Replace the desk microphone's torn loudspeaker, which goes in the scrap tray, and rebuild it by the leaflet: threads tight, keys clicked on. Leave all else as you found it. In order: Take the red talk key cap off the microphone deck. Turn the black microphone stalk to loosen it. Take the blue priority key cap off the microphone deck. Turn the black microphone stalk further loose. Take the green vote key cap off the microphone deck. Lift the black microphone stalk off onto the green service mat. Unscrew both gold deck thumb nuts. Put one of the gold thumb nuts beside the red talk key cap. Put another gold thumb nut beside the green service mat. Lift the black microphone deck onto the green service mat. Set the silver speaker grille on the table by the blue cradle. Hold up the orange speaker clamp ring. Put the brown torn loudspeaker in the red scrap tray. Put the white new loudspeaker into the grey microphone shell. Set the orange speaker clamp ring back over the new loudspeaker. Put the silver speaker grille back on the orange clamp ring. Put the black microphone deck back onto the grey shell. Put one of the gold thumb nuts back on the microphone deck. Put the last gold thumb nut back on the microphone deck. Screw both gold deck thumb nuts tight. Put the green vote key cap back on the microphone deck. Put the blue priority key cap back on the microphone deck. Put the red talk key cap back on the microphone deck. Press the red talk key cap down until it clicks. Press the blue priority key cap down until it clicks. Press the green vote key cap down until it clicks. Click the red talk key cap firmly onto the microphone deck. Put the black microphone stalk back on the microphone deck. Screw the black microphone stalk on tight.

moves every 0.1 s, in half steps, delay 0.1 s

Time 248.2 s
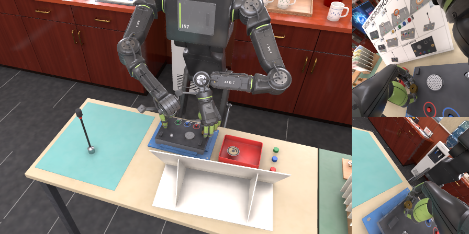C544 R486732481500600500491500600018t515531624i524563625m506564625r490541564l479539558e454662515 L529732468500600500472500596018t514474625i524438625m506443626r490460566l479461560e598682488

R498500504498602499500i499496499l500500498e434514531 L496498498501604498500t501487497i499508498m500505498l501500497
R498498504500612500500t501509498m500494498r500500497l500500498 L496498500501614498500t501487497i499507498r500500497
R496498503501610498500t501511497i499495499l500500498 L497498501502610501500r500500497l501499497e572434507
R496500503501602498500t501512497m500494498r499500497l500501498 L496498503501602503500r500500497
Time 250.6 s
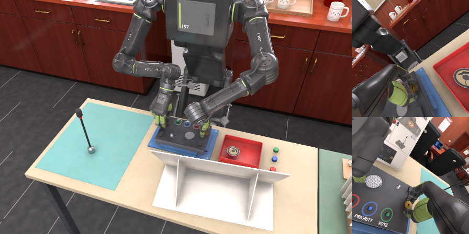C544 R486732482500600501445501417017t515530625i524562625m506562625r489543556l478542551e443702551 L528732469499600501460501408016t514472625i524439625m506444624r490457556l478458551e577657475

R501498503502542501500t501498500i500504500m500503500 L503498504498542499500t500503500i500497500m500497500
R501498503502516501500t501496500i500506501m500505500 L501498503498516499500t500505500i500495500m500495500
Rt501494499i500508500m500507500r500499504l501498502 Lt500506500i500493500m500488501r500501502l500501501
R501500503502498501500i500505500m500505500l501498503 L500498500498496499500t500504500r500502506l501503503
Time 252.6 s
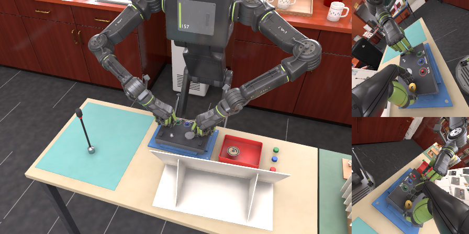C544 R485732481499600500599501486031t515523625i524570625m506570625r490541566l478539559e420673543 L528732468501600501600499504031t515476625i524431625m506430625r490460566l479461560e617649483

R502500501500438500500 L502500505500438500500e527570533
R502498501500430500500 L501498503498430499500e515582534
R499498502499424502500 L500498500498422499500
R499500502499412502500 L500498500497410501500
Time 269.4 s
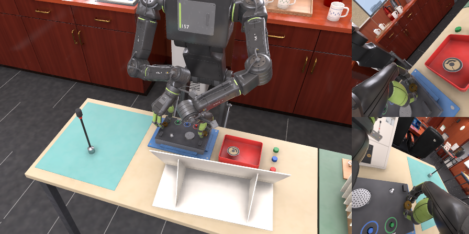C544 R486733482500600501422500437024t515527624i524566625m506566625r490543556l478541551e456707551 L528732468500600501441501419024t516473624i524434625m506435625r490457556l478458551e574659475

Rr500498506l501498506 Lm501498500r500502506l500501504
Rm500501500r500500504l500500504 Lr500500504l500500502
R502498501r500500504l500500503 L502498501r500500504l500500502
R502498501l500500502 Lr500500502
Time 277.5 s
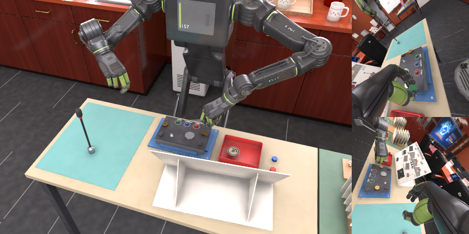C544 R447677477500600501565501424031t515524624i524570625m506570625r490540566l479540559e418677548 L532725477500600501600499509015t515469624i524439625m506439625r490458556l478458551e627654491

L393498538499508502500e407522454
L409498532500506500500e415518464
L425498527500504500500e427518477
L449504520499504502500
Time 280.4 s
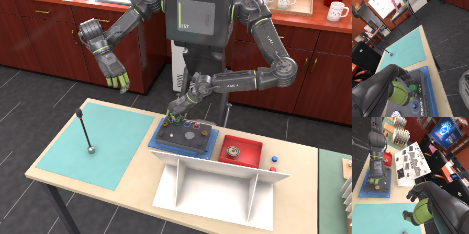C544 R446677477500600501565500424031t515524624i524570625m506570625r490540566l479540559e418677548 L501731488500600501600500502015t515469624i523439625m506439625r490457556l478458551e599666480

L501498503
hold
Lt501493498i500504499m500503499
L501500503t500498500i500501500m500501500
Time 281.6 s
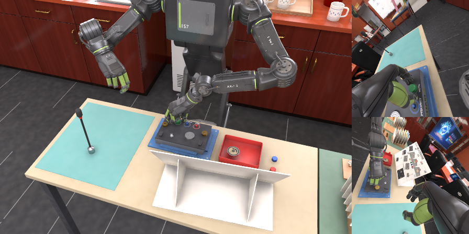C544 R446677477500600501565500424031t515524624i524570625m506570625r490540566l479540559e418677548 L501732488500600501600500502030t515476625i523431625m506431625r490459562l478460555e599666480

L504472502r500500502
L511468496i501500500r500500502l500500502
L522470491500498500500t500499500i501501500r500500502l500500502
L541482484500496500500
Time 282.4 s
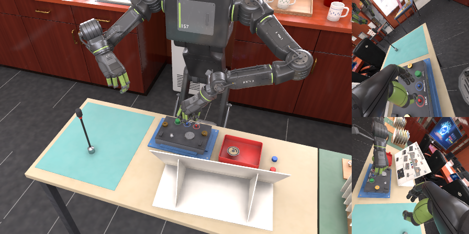C544 R446677477500600501565500424031t515524624i524570625m506570625r490540566l479540559e418677548 L516725481500600501600500508029t515475625i524431625m506431625r490460566l478460559e612660483

L610498450501486498500
L616498447501486498500
L620498444500484500500
L623500445500484500500
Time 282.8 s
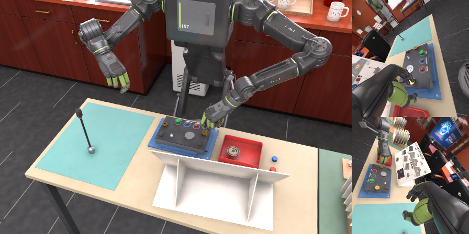C544 R447677477500600501565500424031t515524624i524570625m506570625r490540566l479540559e418677548 L540725469500600501598500519029t515475625i524431625m506431625r490460566l479461560e630653493

L623500445500484500500
L621500445500484500500
L617498445500486500500
L610502450501488498500
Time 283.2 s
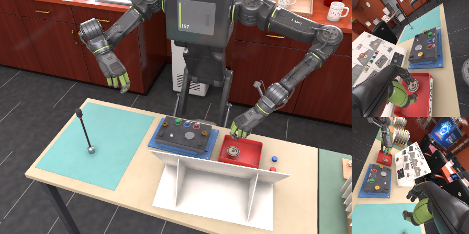C544 R447677477500600501565500424031t515524624i524570625m506570625r490540566l479540559e418677548 L567726456499600501595501531029t515475625i524431625m506431625r490460566l479461560e642649506

L602510453501488498500
L592524460500488500500
L578536466498490499500
L565542471498492499500e492510489
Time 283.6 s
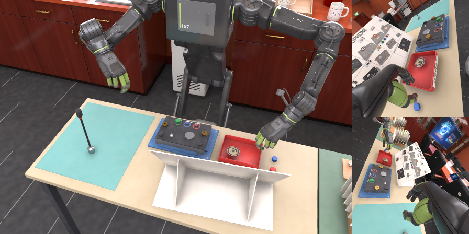C544 R447677477500600501565500424031t515524624i524570625m506570625r490540566l479540559e418677548 L588730446499600502592501540029t515475625i524432625m506431625r490460566l479461560e646648511

L548542478499494497500e489510486
L526532488499496497500
L512520497
L504506502
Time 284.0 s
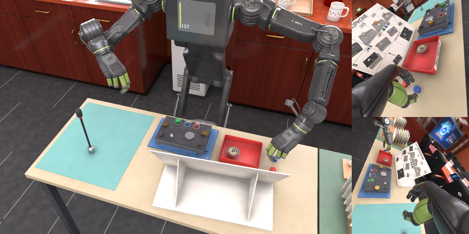C544 R447677477500600501565501424031t515524624i524570625m506570625r490540566l479540559e418677548 L597738442500600501590500543029t515475625i524432625m506431625r490460566l479461560e644650509

L501500503
hold
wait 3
L495496502
hold
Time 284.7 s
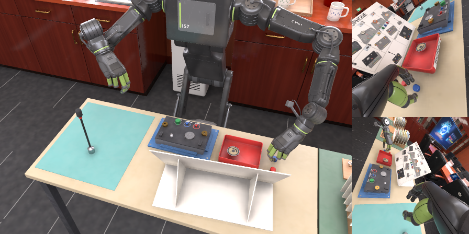C544 R447677477500600501565501424031t515524624i524570625m506570625r490540566l479540559e418677548 L598739442500600501590500543029t515475625i524432625m506431625r490460566l479461560e644651509

hold
hold
L496502503
L494508504
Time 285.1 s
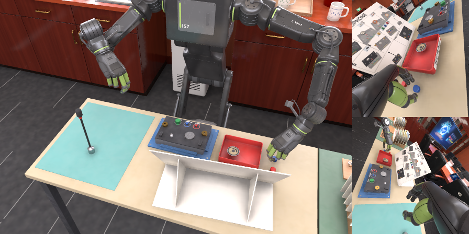C544 R447677477500600501565500424031t515524624i524570625m506570625r490540566l479540559e418677548 L597739442500600501590500543029t515475625i524432625m506431625r490460566l479461560e644651508

L496514505
L498516504
L498514504
L498508504t500494500i500505500m500505500
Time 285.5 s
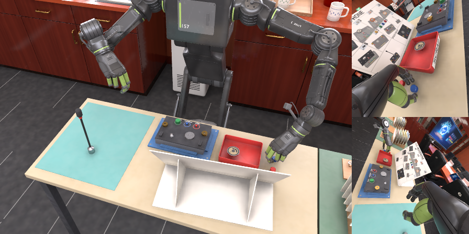C544 R447677477500600501565500424031t515524624i524570625m506570625r490540566l479540559e418677548 L597743442500600501590500543029t515475625i524432625m506431625r490460566l479461560e643653508

L499504502
Lt500494500i500505500m500505500
Lt500495500i500505500m500505500
L499500502t500494500i500505500m500505500
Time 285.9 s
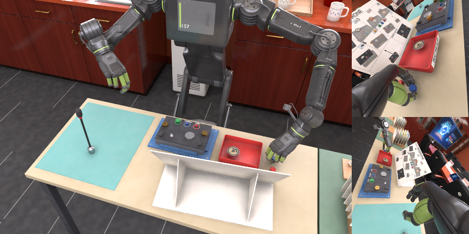C544 R447677477500600501565500424031t515524624i524570625m506570625r490540566l479540559e418677548 L597744442500600501590500543019t515470625i524437625m506436625r490460566l479461560e643653507

Lt500499500i499506500m500505500
Lt500495498i499502499m500501499
L499500502t501490496i499503498m500502498r500500497l500500498
Lt501488496l501500497
L499494502i499504499m500503499r500500497
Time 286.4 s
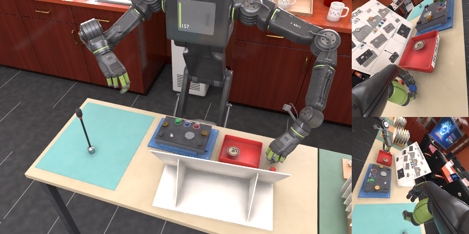C544 R447677477500600501565501424031t515524624i524570625m506570625r490540566l479540559e418677548 L597744442500600501590500543015t515469624i524439625m506438625r490460565l479461558e643653507

L498486504t501491498m500504499r500500497l501499497
L499476502r500500497
L499472502
L498474504i499506498m500505498r500500497l500500498
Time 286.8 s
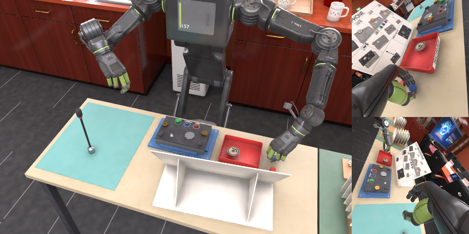C544 R447677477500600501565500424031t515524624i524570625m506570625r490540566l479540559e418677548 L597742442500600501590500543015t515468624i524438626m506438625r490460562l479460555e643652508

L499484502
L499492502
Li499505499r500499498l500499498
hold
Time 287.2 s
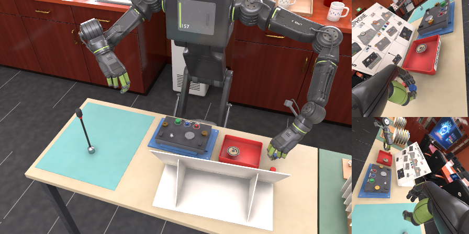C544 R447677477500600501565500424031t515524624i524570625m506570625r490540566l479540559e418677548 L597738442500600501590500543015t515468624i524439625m506438625r490460559l479460553e644651509

L496494503
L488482507r500499498l500499499
L475466515
L455452525
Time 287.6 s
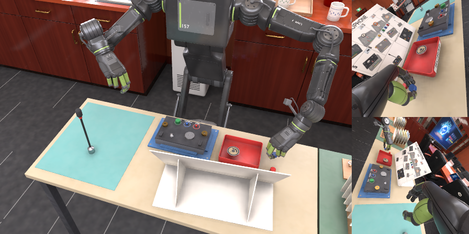C544 R447677477500600501565501424031t515524624i524570625m506570625r490540566l479540559e418677548 L595736443500600501590500543015t515468624i524439626m506438625r490459557l478459551e645650509

L434444533r499498499
L413454543
L401470550
L388486555e482500472
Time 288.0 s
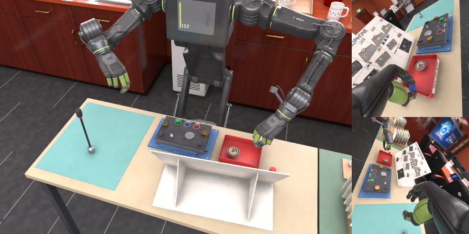C544 R447677477500600501565500424031t515524624i524570625m506570625r490540566l479540559e418677548 L580726450500600501590499543015t515468624i524439626m506438625r490457556l478458551e646647511

L381494559
L373496562
L372498565
L373496564
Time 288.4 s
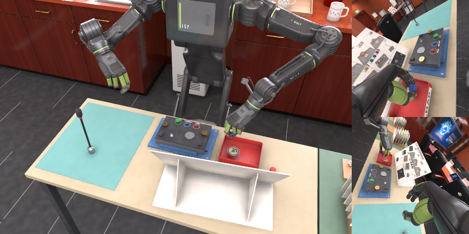C544 R447677477500600501565501424031t515524624i524570625m506570625r490540566l479540559e418677548 L553725463500600501591499543015t515468624i524439626m506438625r490457556l478458551e641649504

L376496561499498502500
L383498560
L392498555
L407498547e419534457
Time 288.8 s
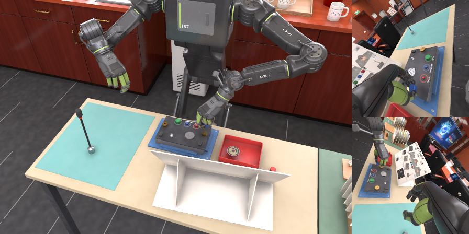C544 R447677477500600501565500424031t515524624i524570625m506570625r490540566l479540559e418677548 L527725476500600501590499543015t515468624i524439626m506438625r490457556l478458551e626658491

L422498538
L444504529
L464510520
L484514510
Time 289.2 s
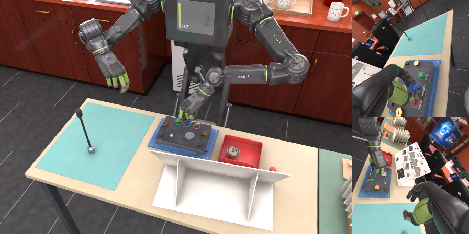C544 R446677477500600501565500424031t515524624i524570625m506570625r490540566l479540559e418677548 L511726484500600501590499543015t515468624i524439626m506438625r490457556l478458551e610665484

L498516504
L502510501
L501502503t500491498
hold
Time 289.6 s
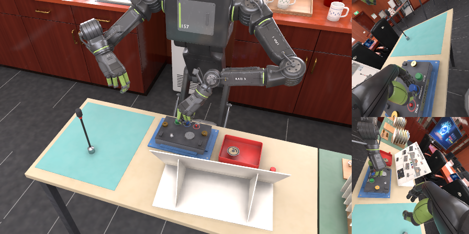C544 R447677477500600501565500424031t515524624i524570625m506570625r490540566l479540559e418677548 L510729484500600501590500543015t515468624i524439626m506438625r490457556l478458551e608668484

hold
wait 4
L502498501
L504500500
hold
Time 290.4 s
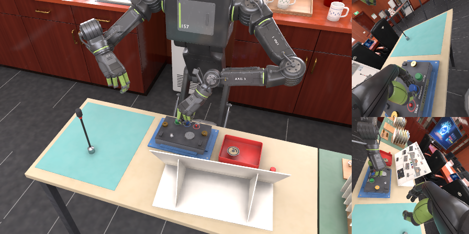C544 R446677477500600501565500424031t515524624i524570625m506570625r490540566l479540559e418677548 L510729485500600501590500543015t514468625i524439626m506438625r490457556l478458551e608668484

hold
hold
L501500503
L501504503
L501506503
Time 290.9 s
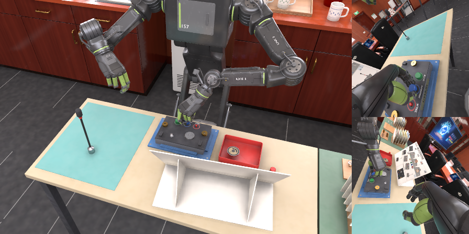C544 R446677477500600501565500424031t515524624i524570625m506570625r490540566l479540559e418677548 L511729484500600501590500543015t514468625i524439626m506438625r490457556l478458551e608668484

L502504501
L502504501
L502506501
hold
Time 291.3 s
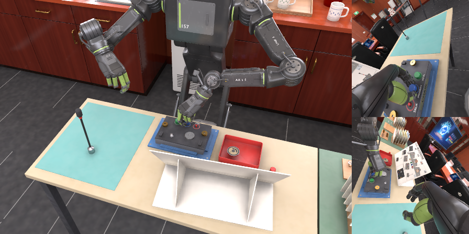C544 R446677477500600501565500424031t515524624i524570625m506570625r490540566l479540559e418677548 L511731485500600501590500543015t514468625i524439626m506438625r490457556l478458551e608669484

hold
hold
L501500503t501496499i500502499m500502499
L501502503t500499500i500501500m500501500
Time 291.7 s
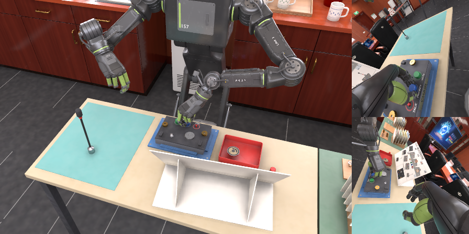C544 R446677477500600501565500424031t515524624i524570625m506570625r490540566l479540559e418677548 L511731485500600501590500543015t514468625i524439626m506438625r490457556l478458551e608669485

L502502501t500502500i500498500m500498500
Lt500504500i500496500m500496500
Lt500507500i500491500m500491500r500501502l500501501
Lm500493500r501504503l500500503
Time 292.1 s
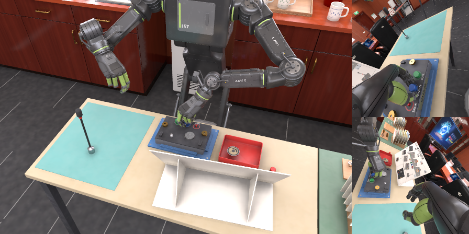C544 R446677477500600501565500424031t515524624i524570625m506570625r490540566l479540559e418677548 L511732484500600501590500543021t514472625i524436626m506435625r490457556l478458551e608669485

L501498503i500496500m500497500r500501505l500501503
Lt500501499r500501503l501502506
Lr500499505
Lr500501505l500500503
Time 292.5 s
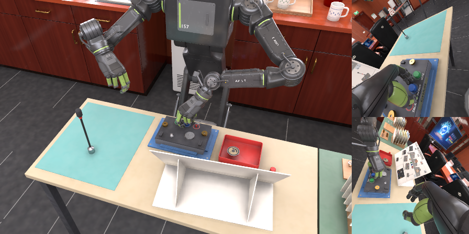C544 R446677477500600501565500424031t515524624i524570625m506570625r490540566l479540559e418677548 L511732485500600501590500543031t514476625i524430626m506430625r490459560l478460555e608669485

Lr500501505l500500502
Lr500500502
Lr500500501
Ll501500501
L501490503
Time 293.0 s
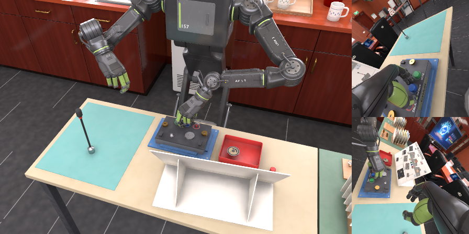C544 R446677477500600501565500424031t515524624i524570625m506570625r490540566l479540559e418677548 L511732485500600501590500543031t514476624i524430626m506431625r490460566l478461559e608669485

L501478503
L506470496
L515468492i500501499
L531474481t501498500i499503499m500501500
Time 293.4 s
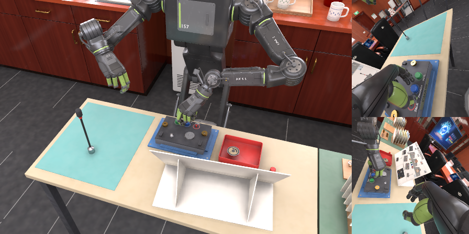C544 R446677477500600501565500424031t515524624i524570625m506570625r490540566l479540559e418677548 L511728484500600501590500543031t514476624i524430626m506431625r490460566l479461560e609667484

L550488469t501493499i499505499m500503499r500500498l500500498
L567496457t501498500i500501500m500501500r499500500l500501500e555464519
L582500448t500501500i500498500r500500501e565456526
L595500439t500503501m500499501r500500501l500500501
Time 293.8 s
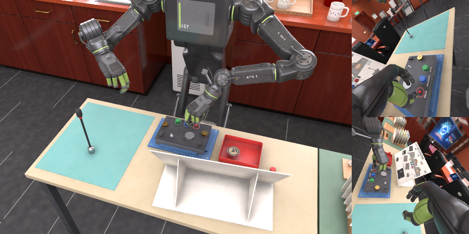C544 R446677477500600501565500424031t515524624i524570625m506570625r490540566l479540559e418677548 L521725477500600501590500543024t515472623i523434625m506432625r490460565l479461558e619661487

L605500432
L610498426
L614498423
L616498424
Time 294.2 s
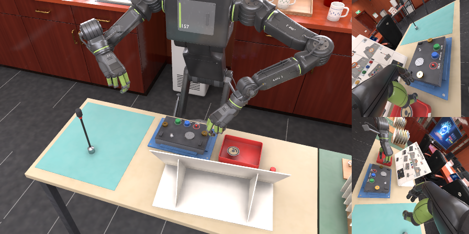C544 R447677477500600501565500424031t515524624i524570625m506570625r490540566l479540559e418677548 L543726462500600501590500543029t515475624i523431625m506431626r490460566l479461559e633652496

L615498426
L609500428
L603504432
L596512437
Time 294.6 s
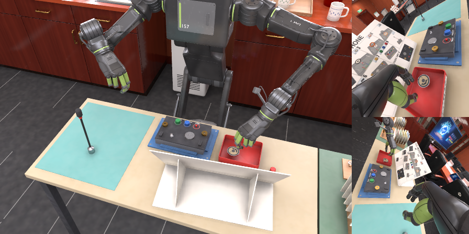C544 R447677477500600501565500424031t515524624i524570625m506570625r490540566l479540559e418677548 L568726445499600501590500544029t515475624i523431625m506431626r490460566l479461559e640649503

L586526445
L570538456
L554544466
L535540477e478522481
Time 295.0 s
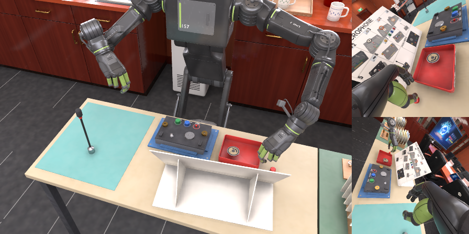C544 R447677477500600501565500424031t515524624i524570625m506570625r490540566l479540559e418677548 L586731433499600501590500544029t515475624i523431625m506431626r490460566l479461559e639653502

L516530490e483514485
L505516498
hold
hold
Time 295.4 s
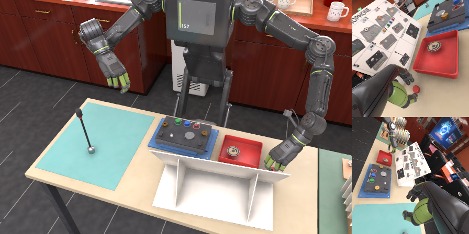C544 R447677477500600501565500424031t515524624i524570625m506570625r490540566l479540559e418676548 L592739428499600501590500543029t515475624i523431625m506431626r490460566l479461559e636656500

hold
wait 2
L496496503
hold
L497496501
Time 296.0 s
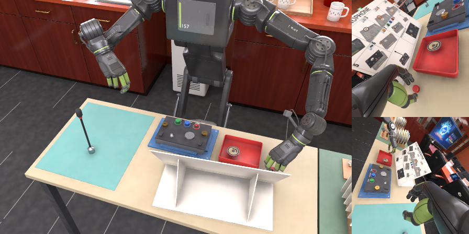C544 R447677477500600501565501424031t515524624i524570625m506570625r490540566l479540559e418677548 L592739428499600501590500543029t515475624i523431625m506431626r490460566l479461559e636656500

hold
hold
L498502504
L496508505
L496514503
